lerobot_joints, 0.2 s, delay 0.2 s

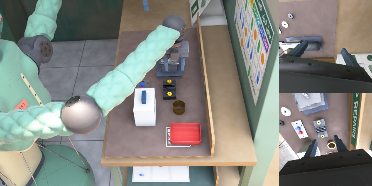R joints 113 0 -97 77 -66 89 -30, 741 271 162, 0 -1 -100, 96 26 0, 55. L joints 16 113 -1 111 117 -96 19, 534 619 237, 0 0 -100, 0 100 0, 110. Torso joints 474. Camera 1005 -724 1125, -28 62 -73, 95 31 -9
{"right_j1.pos": 113.1, "right_j2.pos": 0.2, "right_j3.pos": -97.0, "right_j4.pos": 76.9, "right_j5.pos": -66.3, "right_j6.pos": 88.9, "right_j7.pos": -30.3, "right_grip.pos": 50, "left_j1.pos": 16.4, "left_j2.pos": 113.3, "left_j3.pos": -1.0, "left_j4.pos": 110.7, "left_j5.pos": 116.6, "left_j6.pos": -96.4, "left_j7.pos": 18.7, "left_grip.pos": 100, "t1.pos": 474.0}

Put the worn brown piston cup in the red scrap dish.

{"right_j1.pos": 115.2, "right_j2.pos": -8.2, "right_j3.pos": -94.3, "right_j4.pos": 69.5, "right_j5.pos": -64.2, "right_j6.pos": 91.4, "right_j7.pos": -28.2, "right_grip.pos": 50, "left_j1.pos": 16.3, "left_j2.pos": 113.3, "left_j3.pos": -0.9, "left_j4.pos": 110.8, "left_j5.pos": 116.6, "left_j6.pos": -96.3, "left_j7.pos": 18.8, "left_grip.pos": 100, "t1.pos": 474.6}
